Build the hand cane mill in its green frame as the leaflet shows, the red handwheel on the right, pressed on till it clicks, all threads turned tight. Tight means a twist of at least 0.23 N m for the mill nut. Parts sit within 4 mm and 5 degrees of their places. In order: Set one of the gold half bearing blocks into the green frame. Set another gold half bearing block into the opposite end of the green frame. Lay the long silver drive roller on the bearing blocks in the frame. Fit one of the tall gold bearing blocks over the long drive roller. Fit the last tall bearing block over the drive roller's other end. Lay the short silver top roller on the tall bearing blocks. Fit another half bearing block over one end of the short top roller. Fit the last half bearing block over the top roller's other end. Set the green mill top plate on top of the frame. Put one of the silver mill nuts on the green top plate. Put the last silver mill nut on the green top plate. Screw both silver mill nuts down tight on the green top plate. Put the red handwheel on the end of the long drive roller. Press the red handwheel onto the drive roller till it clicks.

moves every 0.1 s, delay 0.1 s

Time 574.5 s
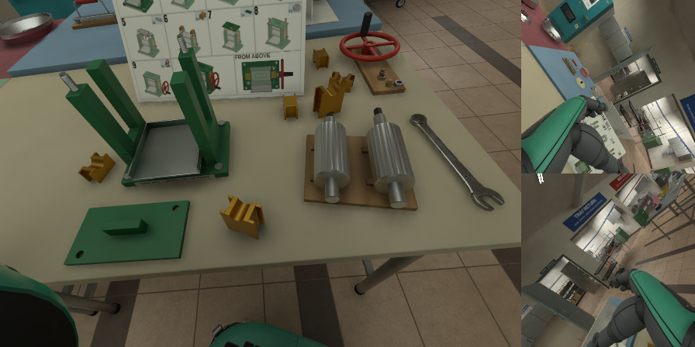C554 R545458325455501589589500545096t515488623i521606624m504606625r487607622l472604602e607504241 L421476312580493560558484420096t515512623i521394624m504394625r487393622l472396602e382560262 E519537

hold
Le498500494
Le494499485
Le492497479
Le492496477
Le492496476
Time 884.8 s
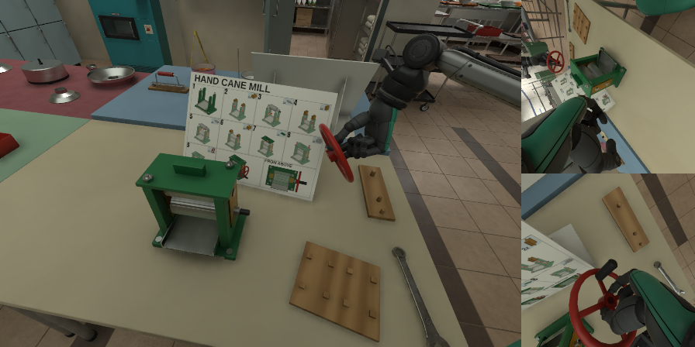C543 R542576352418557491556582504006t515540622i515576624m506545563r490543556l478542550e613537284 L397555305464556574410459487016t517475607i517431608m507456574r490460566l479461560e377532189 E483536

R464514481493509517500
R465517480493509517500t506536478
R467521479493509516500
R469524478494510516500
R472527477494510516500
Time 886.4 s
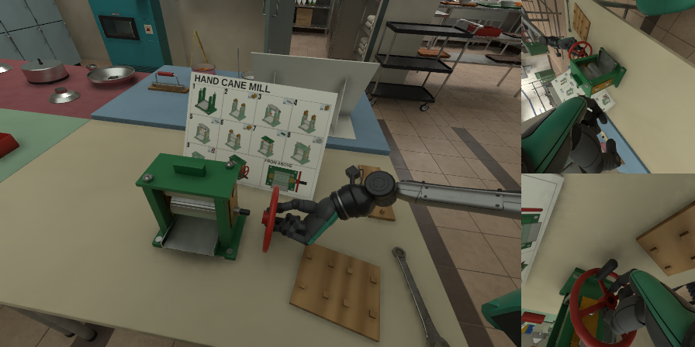C543 R510603328402501518496596473005t515540622i515577624m506545563r490543556l478542550e618544276 L397555305464556574410459487016t517475607i517431608m507456574r490460566l479461560e377532189 E483536

R486497504495498496500
R482496504494498496500e490504517
R484496504495499497500e490502516
R486497503
R489499501499500499500
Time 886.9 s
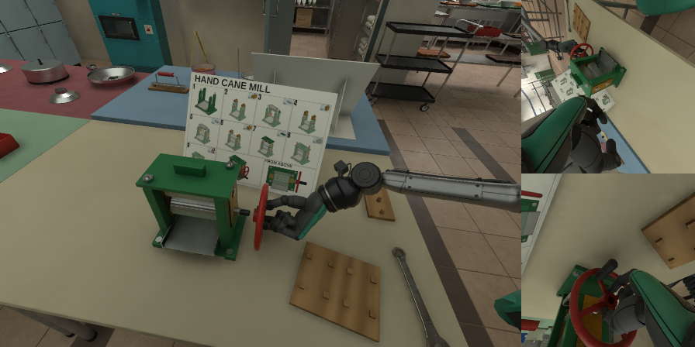C543 R504602329401506515501594466005t515540621i515577624m506545563r490543556l478542550e615545282 L397556305464556574410459487016t517475607i517431608m507456574r490460566l479461560e377532189 E483536

R493499501
R497499500
hold
hold
hold
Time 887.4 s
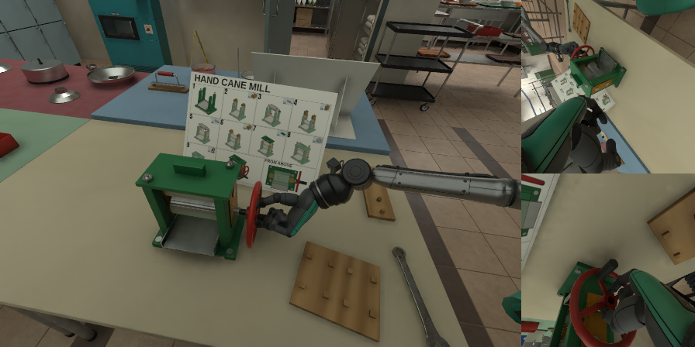C543 R501602330401507515502594466005t515540622i515577624m506545563r490543556l478542550e613546284 L397555305464556574410459487016t517475607i517431608m507456574r490460566l479461560e377532189 E483536

R497499500
R493499501
R490499501
R490499501500501500500
R494499501
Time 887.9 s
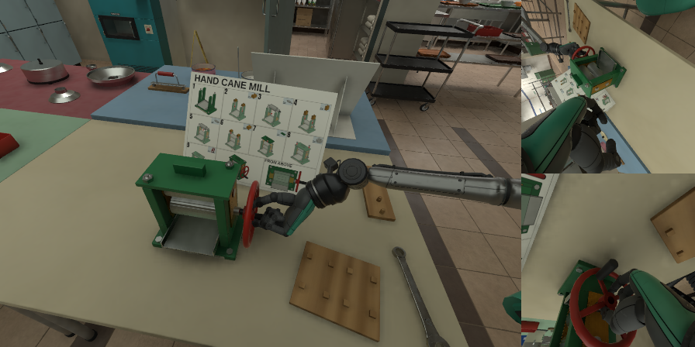C543 R499602330401507515502594466005t515540621i515577624m506545563r490543556l478542550e612547286 L397555305464556574410459487016t517475607i517431608m507456574r490460566l479461560e377532189 E483536

hold
R499499500
Rt505533480
hold
Rt503518492i504469492
Rt501500500i500500501
Rt500499500i500501500
Rt500499500i499502500
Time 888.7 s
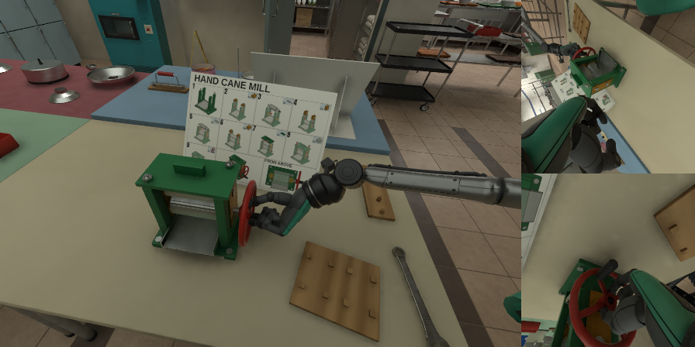C543 R497602330402507516501594466008t515539622i515578625m506545563r490543556l478542550e611547286 L397555305464556574410459487016t517475607i517431608m507456574r490460566l479461560e377532189 E483536

Rt500498499i500501499
Rt500498500i500501500
Rt500488501i500505500m500499504r500498504l500498503
Rt500482502i500506501m500498507r500499503l500499503
Rt500483502i500504501m500499509r500498507l501498506
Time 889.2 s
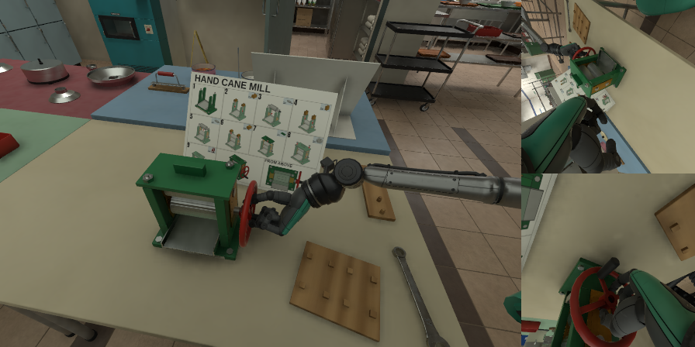C543 R497601331402507516501594466016t515532622i515583624m506544565r490542558l478541552e611547287 L397555305464556574410459487016t517475607i517431608m507456574r490460566l479461560e377532189 E483536

Ri500499501r500500504l500499503
R502503499t500495501i500496500m500501504r500500504
R504508496i500495500m500500502r500500502l500500502
R510510495i500495500m500500502r500500502
R518506494i500495500r500500502
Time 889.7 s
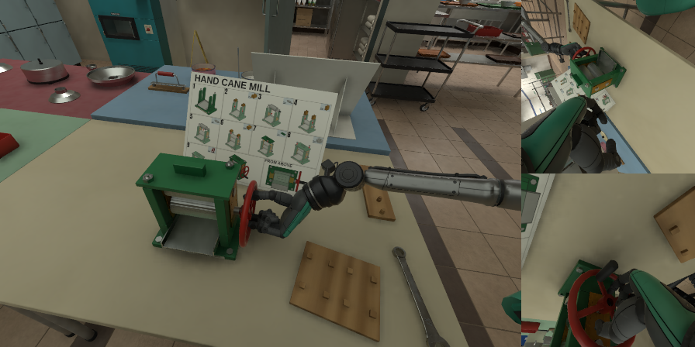C543 R498603330402507516501594466030t515518624i515582625m506543573r490541564l478540557e611547286 L397555305464556574410459487016t517475607i517431608m507456574r490460566l479461560e377532189 E483536

R519501496i500495500r500500502l500500502
R511500498r500499501
R503500499r500499501
Rl501500501
hold
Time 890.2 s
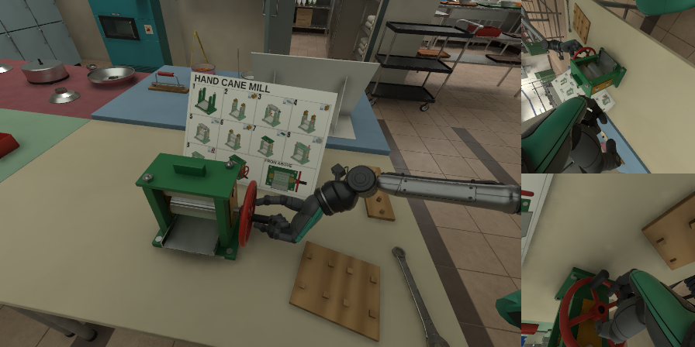C543 R504604328402507516501594466028t515517624i515576625m506543574r490540566l478540559e614546282 L397555305464556574410459487016t517475607i517431608m507456574r490460566l479461560e377532189 E483536

Rt500502500i500498500
Rt500505500i500495500
hold
Rt500504500i500495500
Rt500504500i500495500
Rt500504500
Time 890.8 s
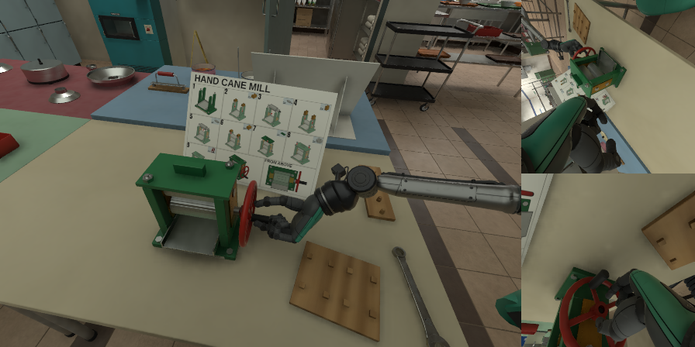C543 R504604328402507516501594466021t515522624i515572625m506543574r490540566l479540560e614546282 L397555305464556574410459487016t517475607i517431608m507456574r490460566l479461560e377532189 E483536

Rt500504500i500495500
Rt500504500i500495500
Rt500504500i500495500
Rt500504500i500495500
Rt500505500i500495500
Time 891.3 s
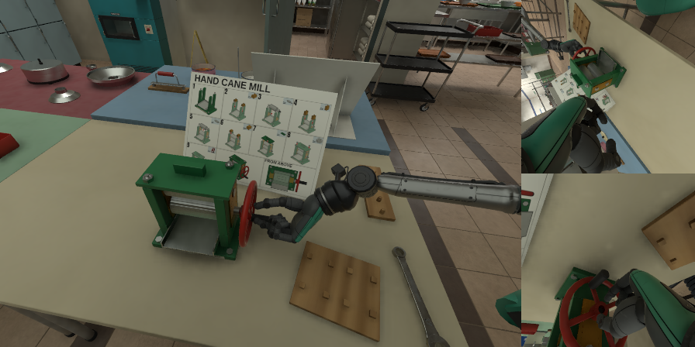C543 R504604328402507516501594466012t515527624i515565625m506543574r490540566l479540560e614546282 L397555305464556574410459487016t517475607i517431608m507456574r490460566l479461560e377532189 E483536

Rt500504500i500495500
Rt500505500i501495500
Rt500505500i501495500
Rt500505500i501495500
Rt499505500i500495500
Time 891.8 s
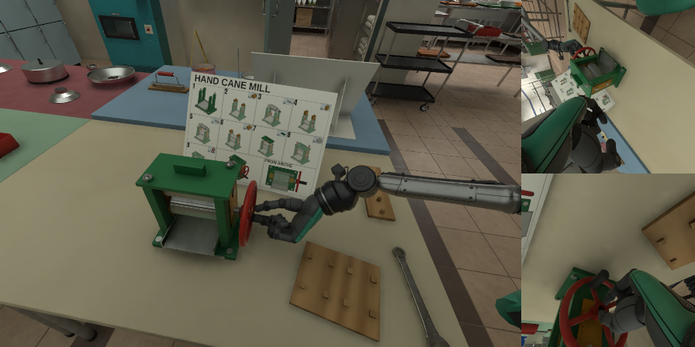C543 R504604328402507516501594466001t515534625i516558626m506543574r490540566l479540560e614546282 L397555305464556574410459487016t517475607i517431608m507456574r490460566l479461560e377532189 E483536

Rt499505500i500495500
Rt500505500
Rt500502500
R499498497t502514495i503484494m500500499r500500499l500500499
R498496494t504531485i507468483m500500497r500500497l500500497
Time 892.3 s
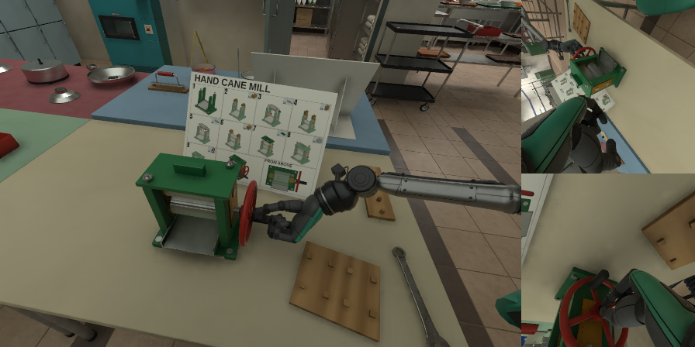C543 R504604328402507516501594466000t515540625i516553626m506543574r490540566l479540560e614546282 L397555305464556574410459487016t517475607i517431608m507456574r490460566l479461560e377532189 E483536

Rt505537479i508463477
Rt504528485i505471484m500500497r500500497l501500497
Rt504519491i504480490m500500497r500500497l501501498
Rt505509496i503489496m500500497r500500497l501501498
Rt503500499i501499499m500500497r500500497l500500498
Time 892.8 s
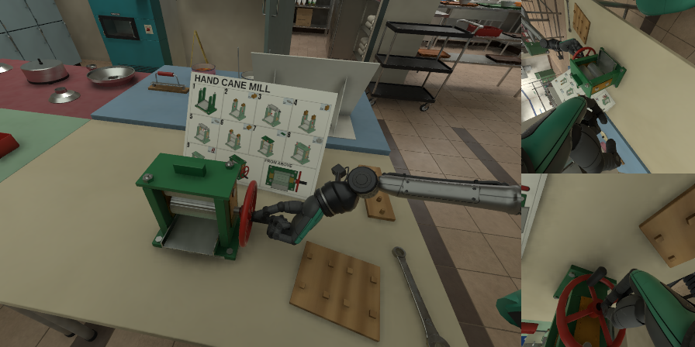C543 R503603327402507516501594466000t511543623i517550625m506543570r490540562l479540556e615546282 L397555305464556574410459487016t517475607i517431608m507456574r490460566l479461560e377532189 E483536

R498500500t502500499m500500497r500500497l500500498
R494500501i499500500m500500497r500501498l500500498
R491500501m500501499r499502500l500501500
R490500502i500501500m500500501r499501501l500500501
R487500501t503522491i503481490m500500502
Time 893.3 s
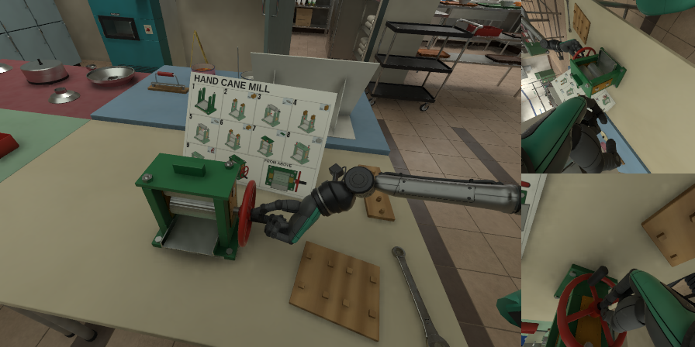C543 R502603327402507516501594466000t513539623i519550626m506544566r490541559l479541553e614546283 L397555305464556574410459487016t517475607i517431608m507456574r490460566l479461560e377532189 E483536

R484501502t507538478i507464475m500500501
R483501501t510545467i512458464m500501498r500501498l500500499
Rt511544468i512462467m500500497l500501498
R489501500500499499500t510525481i506485486m500500497r500501497
Rt506508495i501507507m500501498r500501497l500501498
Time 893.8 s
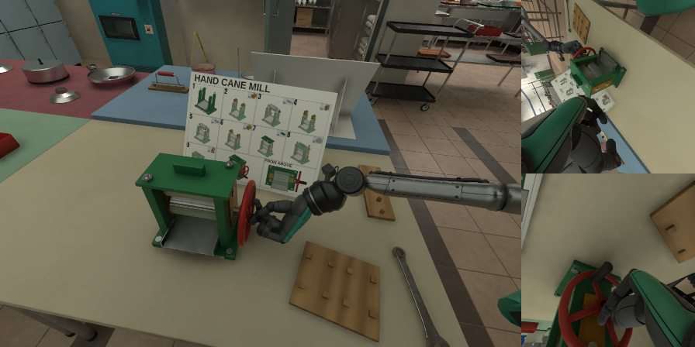C543 R498604327402507516501594465000t511563609i524518603m506547564r490542558l478541553e612548285 L397556305464556574410459487016t517475607i517431608m507456574r490460566l479461560e378532189 E483536

Rt504500501i499514512m500501498l500501498
R498499502t502494505i499518514m500501498r500501498l500501498
R495499502t501487508i500520514m500501498r500501498l500501498
R492499503t500480510i500524514r500501498l500501498
R491499502t503495504i506507506m501498499r500501499l500500499
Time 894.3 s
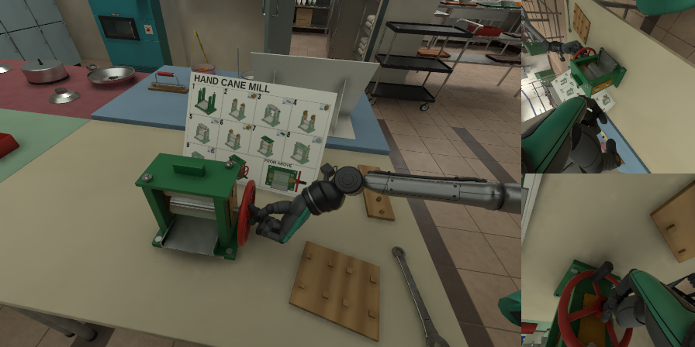C543 R497604328402507516502594466000t511563610i515527612m505550565r490543555l478543550e611548286 L397555305464556574410459487016t517475607i517431608m507456574r490460566l479461560e377532189 E483536

Rt505510495i511495496m501497500r500500501l501499501
Rt506516490i508487487m501497500
Rt506517491i505487488
Ri503491492
Rt506514493i502495497m500497500
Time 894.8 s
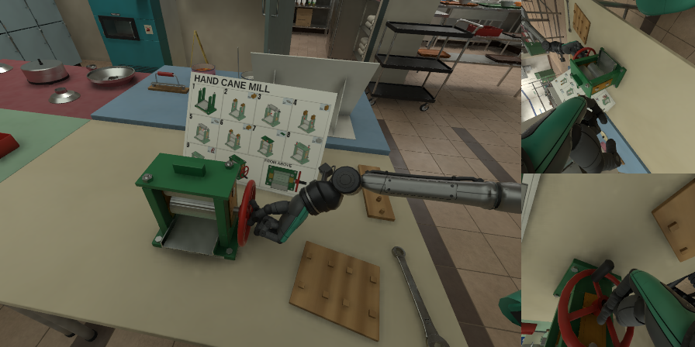C543 R496604328402508515502594465000t512565609i523520607m506550565r490543555l478542550e611548287 L397555305464556574410459487016t517475607i517431608m507456574r490460566l479461560e377532189 E483536

Rt506515492i502493495m500497500
Ri502492492
R492499503t507516491i503489489m500498500
R489499503i503488488
R486499504i502491492
Rt508516491i502490492m500497500
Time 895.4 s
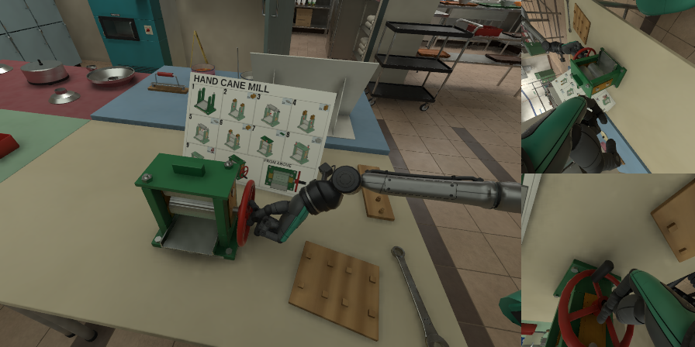C543 R496604328402508515502594465000t512566610i523522609m506550566r490543555l478542550e610548287 L397555305464556574410458487016t517475607i517431608m507456574r490460566l479461560e377532189 E483536

Ri502489491
Ri503487488
Rm500497500
Ri504486486
R485500503
R482500504i503487487
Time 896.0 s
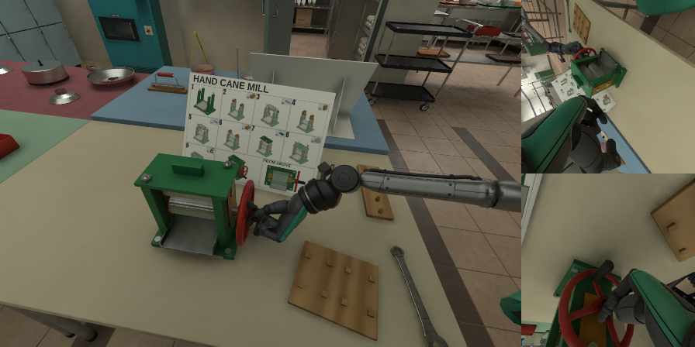C543 R496604328402509515503594465000t512566610i522524611m506551567r490543555l478542550e609548288 L397555305464556574410458487016t517475607i517431608m507456574r490460566l479461560e376532190 E483536

Ri503488489
hold
Rt507515491
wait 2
R491501502t507515492
R499501501500501502500
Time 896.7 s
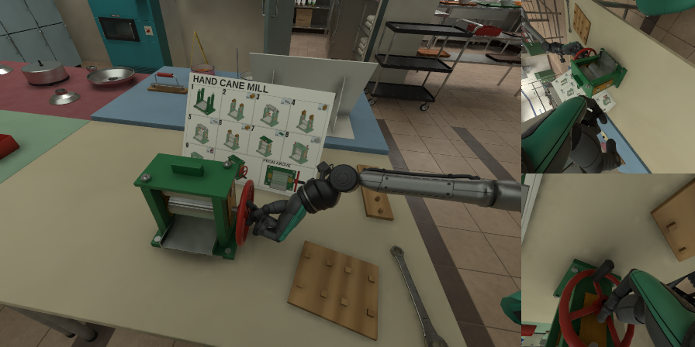C543 R495604328402509515503594465000t512567609i522523611m506551567r490543555l478542550e609548288 L397555305464556574410458487016t517475607i517431608m507456574r490460566l479461560e376532190 E483536

R507502500500501501500
R514501499t508517489
R518500501t508519487
R519500503501499501500t509520485
R512500503m500498500
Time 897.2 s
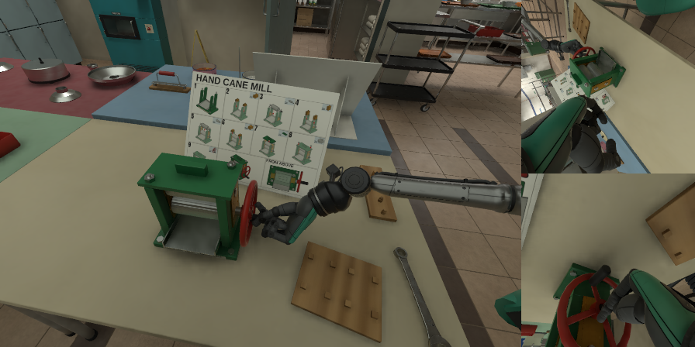C543 R502604327402508516502594465000t511564613i522523611m506551567r490543555l478542550e614547283 L397556305464556574410459487016t517475607i517431608m507456574r490460566l479461560e378532189 E483536

Ri503487488
hold
hold
Rt507514490i503491492m500499499r499501498l500501499
Rt503509493i502496497m500499500r500501499
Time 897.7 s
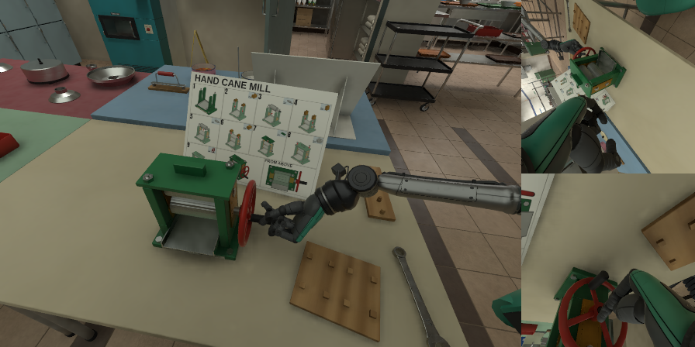C543 R504604328401508515502594466000t511565613i522524611m506551567r490543555l478542550e615546282 L397555305464556574410459487016t517475607i517431608m507456574r490460566l479461560e378532189 E483536

Rt502489504i498517510m500496503r500500503l500500502
Rt497465509i496538515m500496504r500496508l501497507
Rt500459510i496548515m500494507r500497510l501496508
Rt500461507i499538509l501498506
Rt504477503i498524502m500497503r500500504l501499504
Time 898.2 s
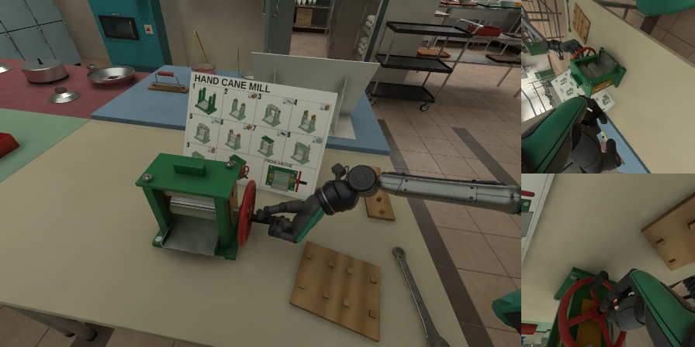C543 R504604328401507515502594466000t509539620i519553624m506547571r490541562l478540556e614546282 L397555305464556574410459487016t517475607i517431608m507456574r490460566l479461560e377532189 E483536

Rt503489501r500500502
Rt503496501i498505500l500500501
hold
Rt501500500i499500499
Rt501501500
hold
Rt501501501i499500500
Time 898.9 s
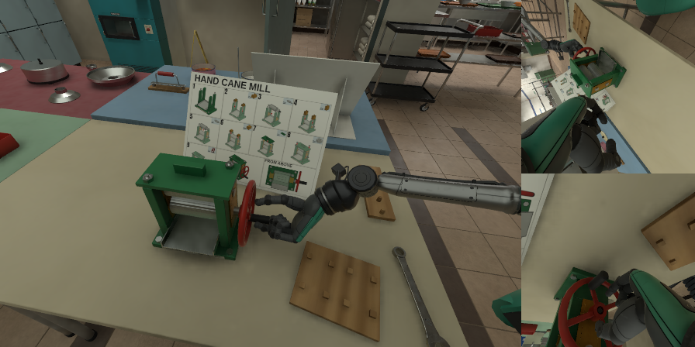C543 R504604328401507515502594466029t514517624i516577626m506544574r490541566l479539559e614546282 L397555305464556574410459487016t517475607i517431608m507456574r490460566l479461560e377532189 E483536

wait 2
R493500501
R486500503
R482500503
R483499503
R489499502
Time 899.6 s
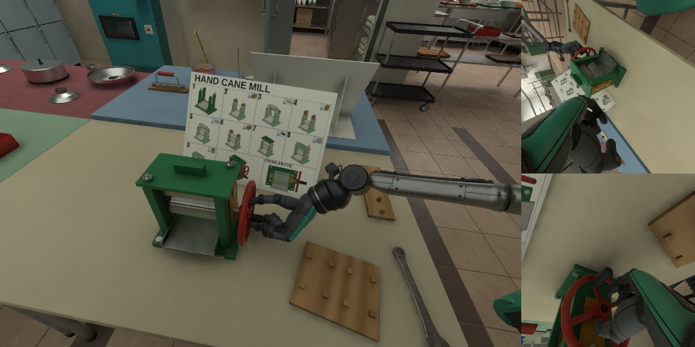C543 R500604329401507515502594466028t515517625i515577626m506544574r490541566l479539559e612548285 L397555305464556574410459487016t517475607i517431608m507456574r490460566l479461560e377532189 E483536

hold
hold
hold
Rt501505500i500494500
hold
Rt501505500i500494500
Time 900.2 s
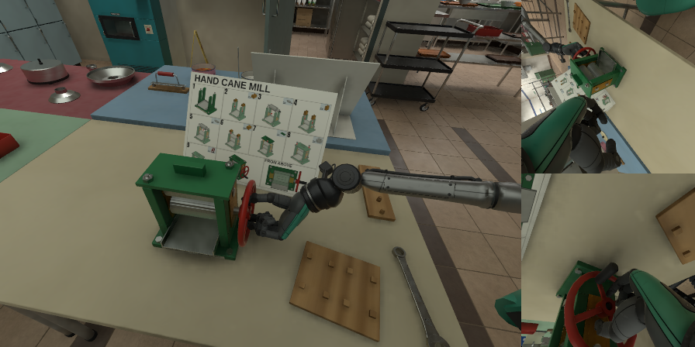C543 R497604330401507515502594466027t515518625i515576626m506544574r490541566l479539559e611549287 L397555305464556574410459487016t517475607i517431608m507456574r490460566l479461560e377532189 E483536

Rt500505500i500494500
Rt500505500i500494500
Rt500505500i500494500
Rt500505500i500493500
Rt500509498i501489497
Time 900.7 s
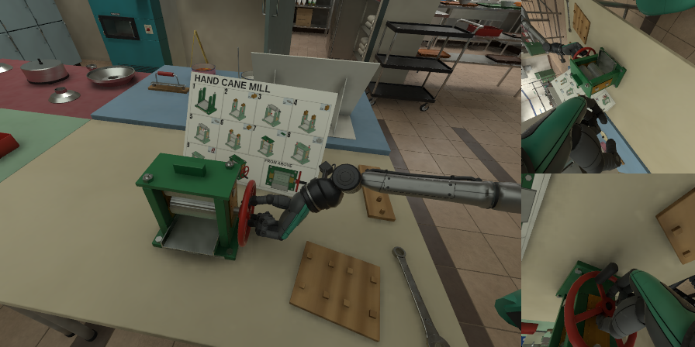C543 R497604330401507515502594466015t515526625i515568626m506544574r490541566l479539559e611549287 L397555305464556574410459487016t517475607i517431608m507456574r490460566l479461560e377532189 E483536

Rt503529489i505470487m500500498r500500498l500500498
Rt506545477i509456474m500500497r500500497l501500497
R501500500t507549471i511453469
R503500499t506549471i511452469m500500497r500500497l501501497
R504501499t506548472m500500497r500500497
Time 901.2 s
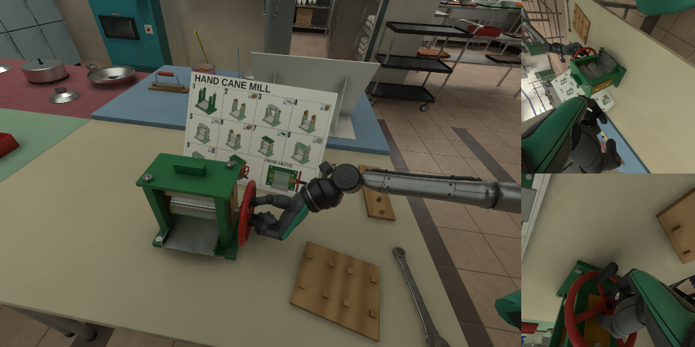C543 R497604330401507515502594466010t516530624i515566625m506544571r490540563l479539557e611549287 L397555305464556574410459487016t517475607i517431608m507456574r490460566l479461560e377532189 E483536

R505502498t505546473i511450468m500500497l500500498
R507502498m500500497r500500497l500500498
R508502498
Rm500500497r500501497l500501498
hold
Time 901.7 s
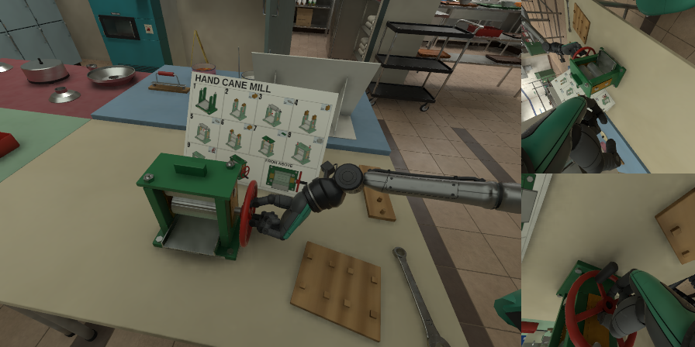C543 R498604329401507515501594466010t516531624i515567625m506544567r490540559l479540553e612548286 L397556305464556574410459487016t517475607i517431608m507456574r490460566l479461560e378532189 E483536

Ri511449468m500500497r500501498l500501498
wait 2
R507502498t502526490i505471489
Rt501500500i501500500m500500501r500500501l500500501
Rt500499500i500501500
Rt500500499i500502500
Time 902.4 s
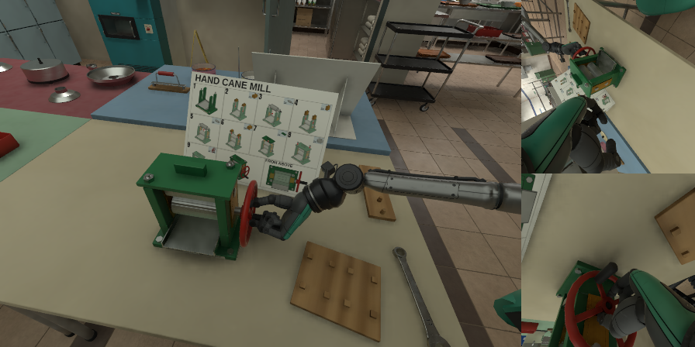C543 R498604329401507515502594466012t516529624i515567625m506544564r490541557l478541551e612548286 L397556305464556574410459487016t517475607i517431608m507456574r490460566l479461560e378532189 E483536

Rt500500499i500503500
Rt500500499i500503500
Rt500490500i500508500m500500504r500500502l500500502
Rt499487500i500509500m500500506r500498503l500500503
Ri500506500m500500506r500499506l501498505
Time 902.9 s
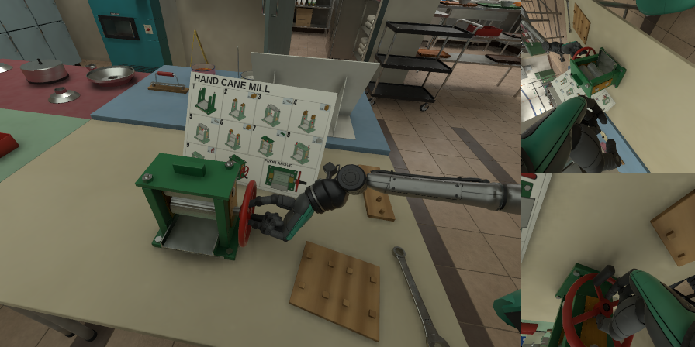C543 R499604329401507515502594466019t516524624i515572625m506544565r490541558l478541553e612548285 L397555305464556574410459487016t517475607i517431608m507456574r490460566l479461560e377532189 E483536

Rt499496500i500501500m500500505l500499503
R505499499t500501500m500500504
R515500498r500500502l500500502
R527500496r500500502
R536500494l501499502
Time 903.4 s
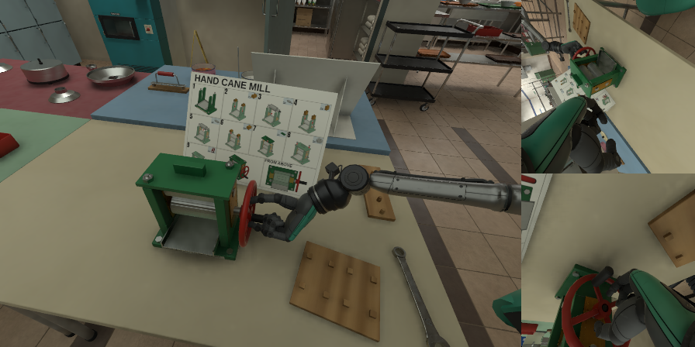C543 R502604329401508515502594466030t515516624i515577625m506544574r490540564l478540557e613547283 L397555305464556574410459487016t517475607i517431608m507456574r490460566l479461560e377532189 E483536

R540500493
R541500493
R537500495
R530500496
R520500497
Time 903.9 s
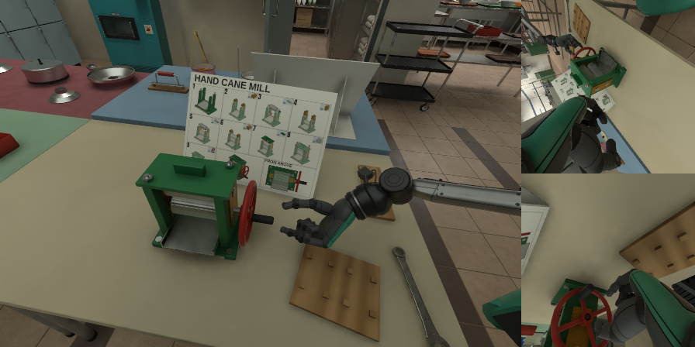C543 R521604326401507516502594466030t515516624i515577625m506544574r490540566l479539559e621540271 L397555305464556574410459487016t517475607i517431608m507456574r490460566l479461560e377532189 E483536

R510500498
hold
hold
hold
hold
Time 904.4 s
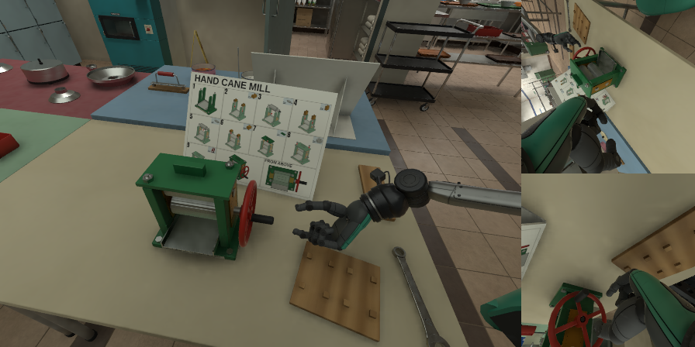C543 R526604325401507515502594466030t515516624i515577625m506544574r490540566l479539559e622538268 L397555305464556574410459487016t517475607i517431608m507456574r490460566l479461560e377532189 E483536

hold
hold
hold
hold
hold
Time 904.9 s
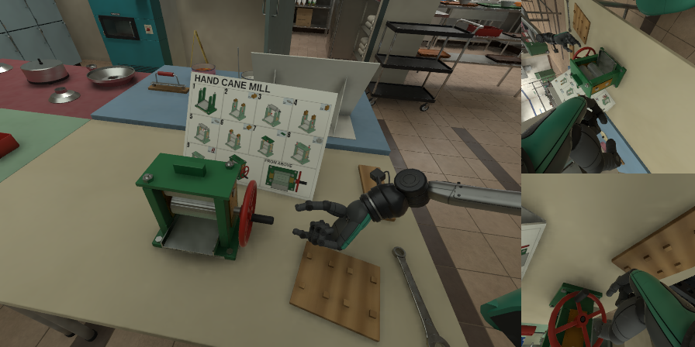C543 R526604325401507515502594466030t515516624i515577625m506544574r490540566l479539559e622538268 L397555305464556574410459487016t517475607i517431608m507456574r490460566l479461560e377532189 E483536

done
